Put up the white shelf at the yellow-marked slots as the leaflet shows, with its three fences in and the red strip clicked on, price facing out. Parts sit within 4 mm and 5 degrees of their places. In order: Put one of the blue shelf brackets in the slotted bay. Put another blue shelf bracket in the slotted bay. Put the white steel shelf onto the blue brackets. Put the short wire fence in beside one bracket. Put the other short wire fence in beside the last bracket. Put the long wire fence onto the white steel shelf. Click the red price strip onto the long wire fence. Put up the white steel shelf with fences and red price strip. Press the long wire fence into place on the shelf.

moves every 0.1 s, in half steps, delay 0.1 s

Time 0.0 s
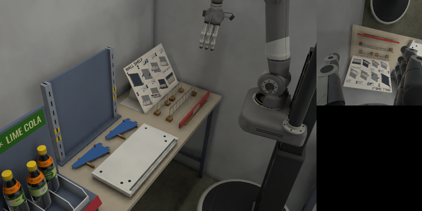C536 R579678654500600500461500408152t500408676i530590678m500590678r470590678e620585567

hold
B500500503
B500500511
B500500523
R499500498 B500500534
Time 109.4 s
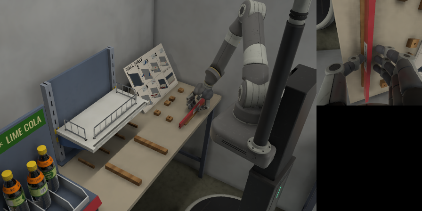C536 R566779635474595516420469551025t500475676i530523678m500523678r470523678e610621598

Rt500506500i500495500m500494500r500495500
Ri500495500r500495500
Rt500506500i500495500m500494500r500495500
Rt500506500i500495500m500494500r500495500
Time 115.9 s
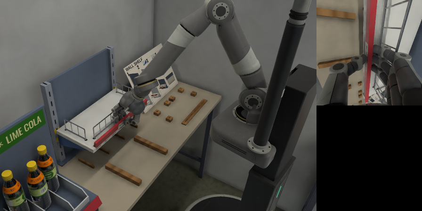C536 R467732541462590523424456547008t500483676i530515678m500514679r470515678e558596536

Rt500499500i500501500m500501500r500501500
Rt500497500i500503500m500503500r500503500
Rt500496500i500504500m500504500r500504500
Ri500505500m500505500r500505500
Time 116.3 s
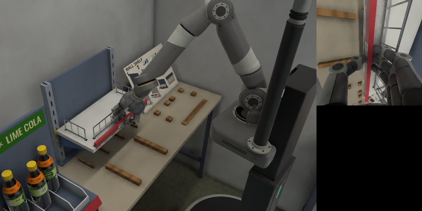C536 R467732541462590523424456547012t500480677i530517678m500516679r470516678e558596536

Rt500497500r500503500
Rm500502499
Ri500499500
hold
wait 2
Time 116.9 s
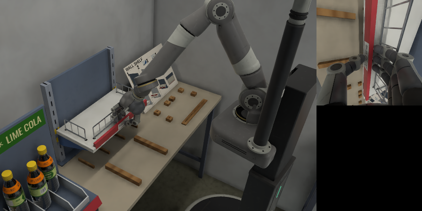C536 R467732541462590523424456547020t500477677i530520678m500520678r470520678e558596536

R502488501498500496500
R503476500496502495500
R511478496496502495500
R518488489498500496500m500501501
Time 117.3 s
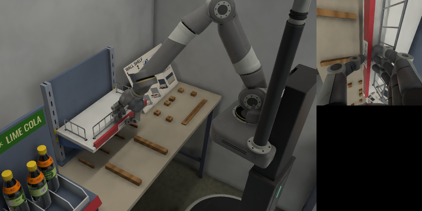C536 R467728541464591522423458548020t500477677i530519678m500520678r470520678e560595537

R514502491t500500499m500501500
R506512495i500501500
R503516500m500499499
R502514501
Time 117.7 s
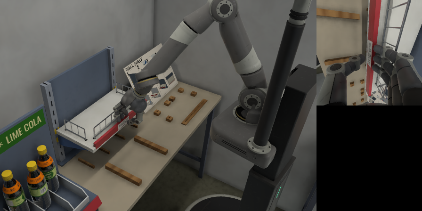C536 R470729539466591521422459548020t500477676i530520678m500521679r470520678e561594536

R503514500t500501500
R502518501
R500522500
R500526500
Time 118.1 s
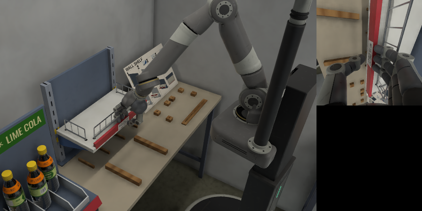C536 R470730539464591522423458548020t500478676i530520678m500521678r470521678e560595536

Rm500498500
R500524503
Ri500499501m500497500
Rr500498501
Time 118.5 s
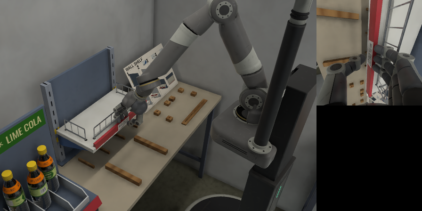C536 R470730539463590523423457548020t500478676i530521678m500522678r470521678e560595535

R502520501
R506504499i500499501m500496500
R512482494t500495500i500504501m500501500r500503501
R518458489t500487500i500513500m500511500r500512500
R528438483t500479500i500521499m500522499r500521499
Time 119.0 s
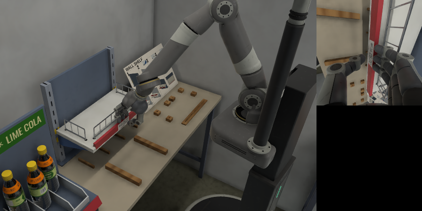C536 R471729538465591522423459548019t500478676i530521679m500520678r470521679e562594535

R541430476t500481500i500518499m500520500r500519499
R550424467
R555424464
R553428467m500502500
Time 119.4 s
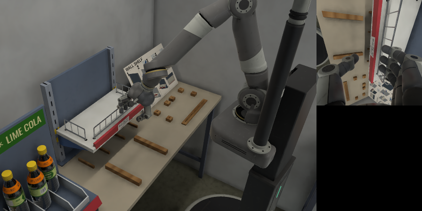C536 R479714533465591522423459548059t500458676i530541678m500541678r470541678e578587530

R539444475
R526464482
R513484492
R504494498
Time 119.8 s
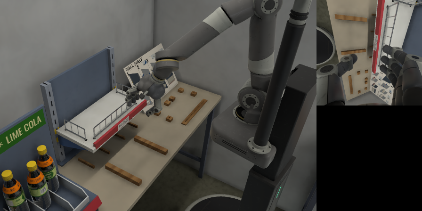C536 R489702527465591522423459548063t500456676i530542678m500542678r470543678e594583522

hold
hold
R484506511500500497500t500504500i500496500m500495500r500496500
R466510522498500496500t500512500i500488500m500488500r500488500
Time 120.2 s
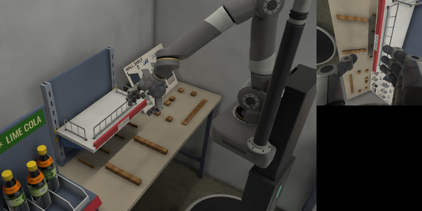C536 R489701527466591521423459548063t500456676i530542678m500542678r470543678e595583521

R446516535495500494500t500512500m500488500
R432518544495500494500t500512500i500488500m500487500r500488500
R425520549495500494500t500512500i500488500m500487500r500488500
R421522551496500492500t500505500i500497500m500497500r500497500e417536563
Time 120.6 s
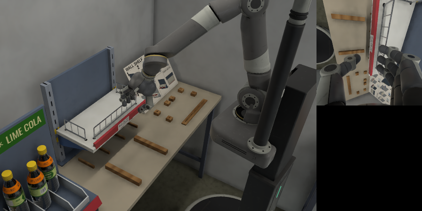C536 R478704534470593519421464550041t500466676i530531678m500531678r470531678e582585530

R423520549496500492500t500505498i500498499m500498499r500498499
R431522545495500494500t500503500i500497500m500496500r500497500
R451528531497500498500t500505500i500495500r500495500
R474534518498500499500i500496500
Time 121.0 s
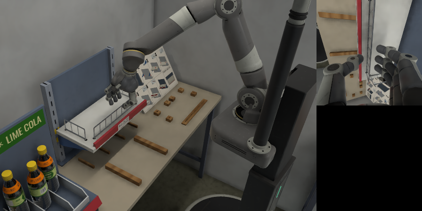C536 R462709544477596515419472551028t500473675i530526678m500525678r470526678e564594542

R488534506t500501500i500499500m500499500r500499500
R496532502t500506498i500497499m500496498r500497499
R500528500t500501500i500498500m500499499r500498500
R500522500t500505498m500497499r500497499
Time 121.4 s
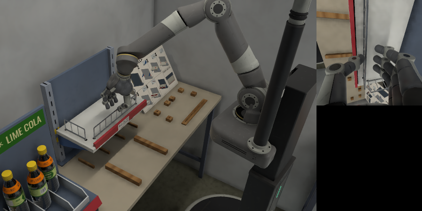C536 R458716547478596514418473551020t500477675i530522678m500520678r470522678e558599545

R501512498t500509497i500496499m500495499r500496499
Rt500512495i500494498m500494498r500494498
R502500501t500497502i500501501m500502501r500502501
Rt500497503i500499501m500500501r500499501
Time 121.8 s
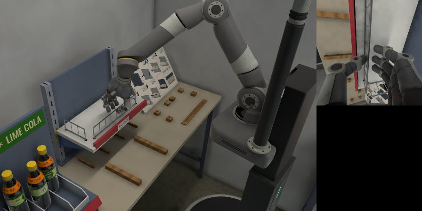C536 R458719547477596514418473551008t500485673i530518677m500515676r470518677e556599545

Rt500497504i500498502m500499502r500499502
Rt500501502
Rt500504500i500495500m500496500r500496500
Rt500505500i500494500m500495500r500494500
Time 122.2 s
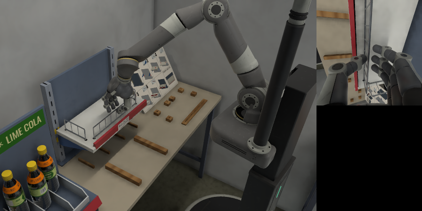C536 R458720547477596514418473551009t500482676i530516678m500515678r470517678e556599545

Rt500505500i500494500m500495500
Rt500505500i500494500m500495500r500495500
Rt500499500i500499500m500500499r500494500
Rt500504498i500497498m500498499r500498499
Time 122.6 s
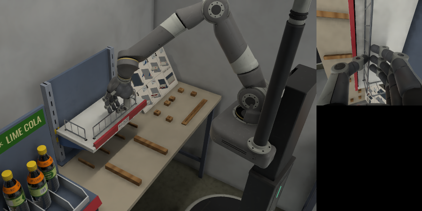C536 R458719547477596514418473551002t500486676i530511679m500511679r470512678e556599545

Rt500510496i500495497m500495498r500496498
Rt500516493i500492497m500492498r500495497
Rt500516493i500492497m500492497r500493497
Ri500491497m500492497
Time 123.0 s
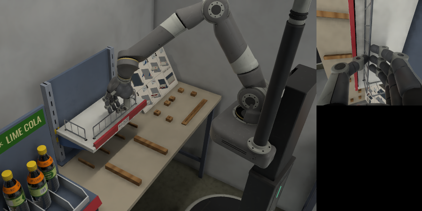C536 R458720547477596514418473551000t500487676i530510678m500510678r470510678e556599545

Rm500491496
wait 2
R500496500
R500494500
R501496498504500505500
R502498497506500509500
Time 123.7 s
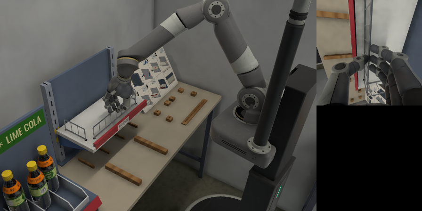C536 R458719547477596515419472551000t500487676i530510678m500510678r470510678e557599545

hold
R500500500
R499504502
R500504500
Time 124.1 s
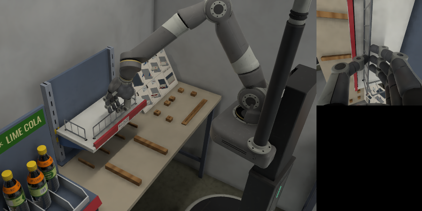C536 R458719547473595517420468551000t500487676i530510678m500510678r470510678e558598543

hold
hold
hold
Rt500511495i500494497m500494497r500494497
Rt500504498i500498499m500498499r500498499
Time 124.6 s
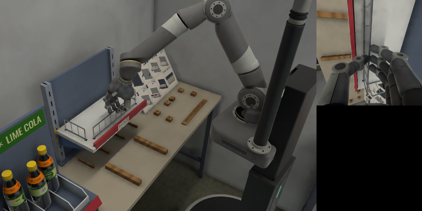C536 R458720546473595517420468551000t500487676i530510678m500510678r470510678e558598544

Rt500499500i500501500m500501500r500501500
Rt500498500i500502500m500502500r500502500
Rt500497500i500503500m500503500r500503500
Rt500496500i500504500m500504500r500504500
Rt500491500i500509500m500508500r500508500
Rt500494500i500507500
hold
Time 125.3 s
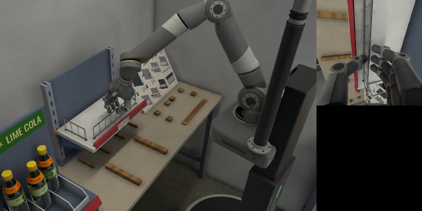C536 R458720546473595517420468551010t500482676i530515679m500515678r470515678e558598544

Rr500502500
hold
hold
R502482501
R503464500t500496500i500504500m500504500r500504500
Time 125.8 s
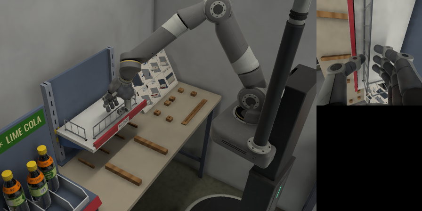C536 R458720546473595517420468551019t500478676i530520679m500520678r470520678e558598544

R508452496t500488500i500512500m500512500r500512500
R516450489t500482500i500518500m500518500r500518500
R534454478
R554456465
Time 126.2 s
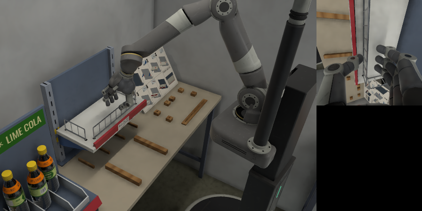C536 R460710545473595517420468550036t500470676i530529679m500529678r470529678e563594541

R566456459
R568458456
R565462461
R558466463
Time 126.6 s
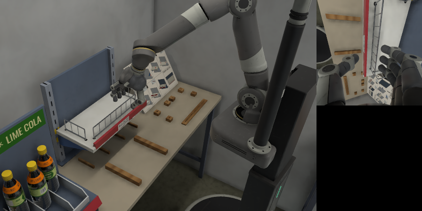C536 R473701537472595517420468550055t500460676i530538679m500538678r470538678e578587533

R543476473
R529484482
R513492492
R504498498
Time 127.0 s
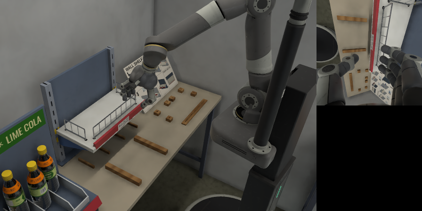C536 R483695531473595517420468550055t500460676i530538679m500539678r470538678e589584525

hold
R500500500500500500500
R500500500
hold
